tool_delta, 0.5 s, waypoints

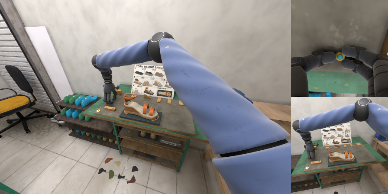R -290 459 713, -1 100 1, -27 0 -96, 10, tips 0 -19 158, 15 14 159, -15 14 160. Base. Head -9 30. Camera 473, 0 50 87, 100 0 0

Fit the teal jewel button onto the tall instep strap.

R500500480500500500490t500503498i500498499m500498499 B500500500 E501501
